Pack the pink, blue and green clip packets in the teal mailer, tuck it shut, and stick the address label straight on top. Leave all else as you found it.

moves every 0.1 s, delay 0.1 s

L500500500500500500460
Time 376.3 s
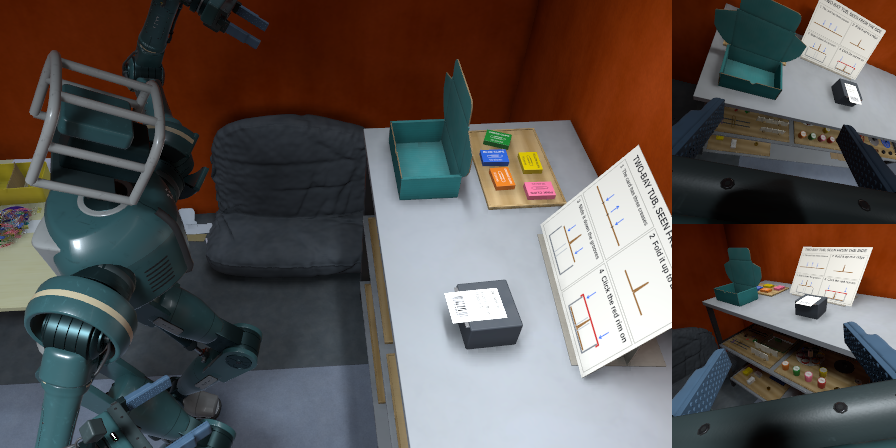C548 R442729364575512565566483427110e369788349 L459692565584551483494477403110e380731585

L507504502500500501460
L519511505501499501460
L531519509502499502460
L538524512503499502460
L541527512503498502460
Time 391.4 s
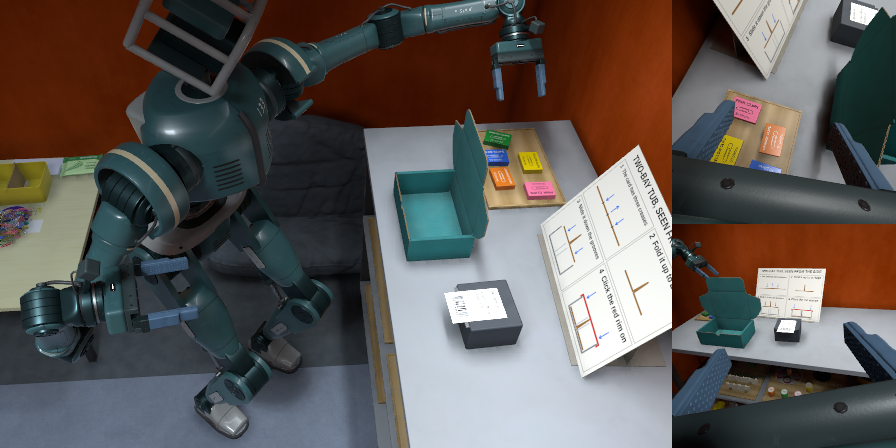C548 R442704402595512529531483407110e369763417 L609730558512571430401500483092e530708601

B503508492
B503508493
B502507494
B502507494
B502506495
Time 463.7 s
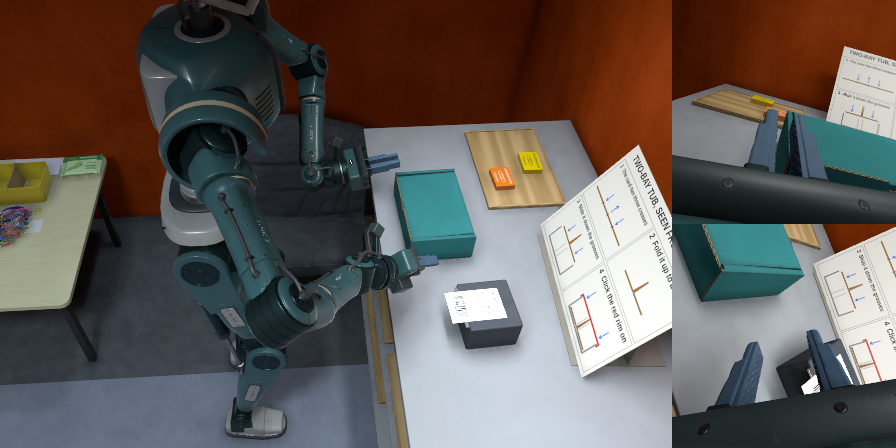C548 R547767460572551548562422489044e479693382 L537766546598486514514496401013e481732600

R504499474489509489500
R503499473489510489500
R502498473489509489500
R502498473489509490500
R502498476490509491500
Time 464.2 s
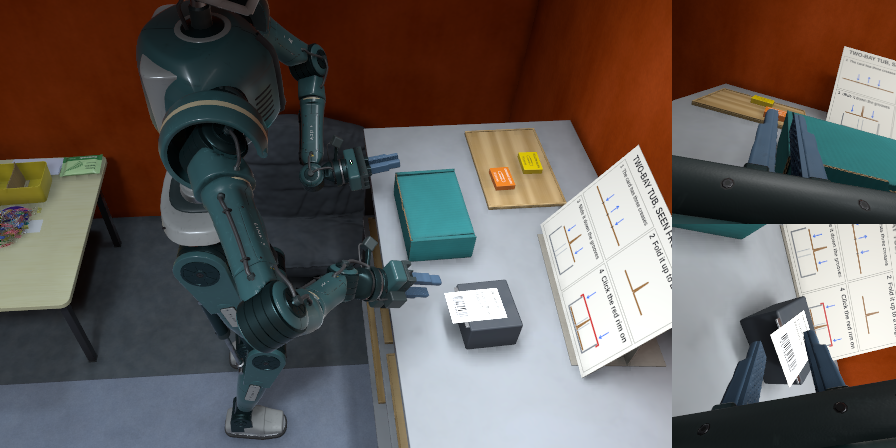C548 R549766445588541524543410498038e476694381 L537766546598486514514496401013e481732600

R502498481491507492500
R501499489495504495500
hold
hold
hold
R507511500
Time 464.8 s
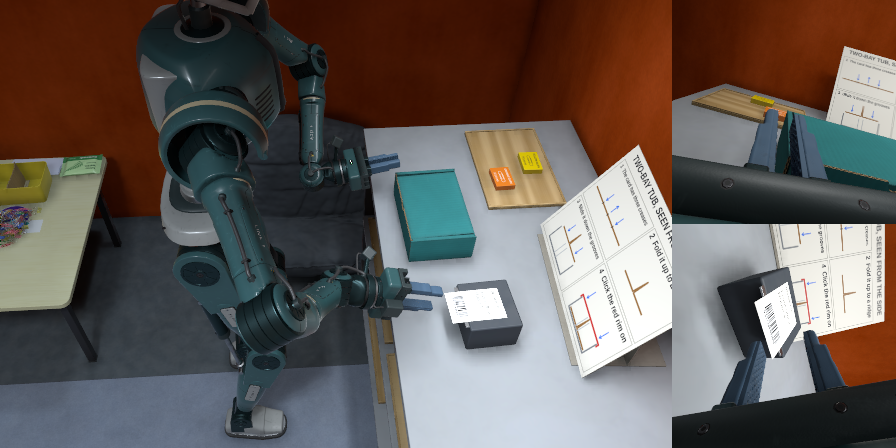C548 R549765439593534513534406505038e475695381 L537766546598486514514496401013e481732600

R514521501500501500500
R518519502
R519512502
R518505502
R515500502
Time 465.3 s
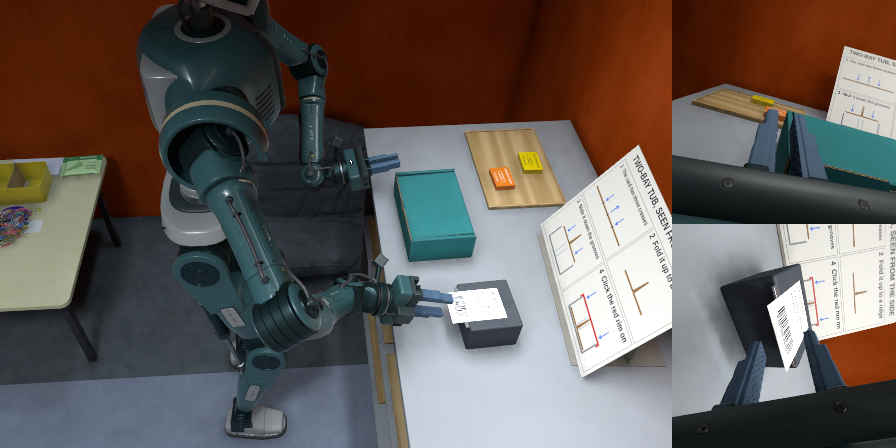C548 R557773439593534512534406504038e481701385 L537766546598486514514496401013e481732600

R509499501
hold
hold
R500500500500500500462
R500500500
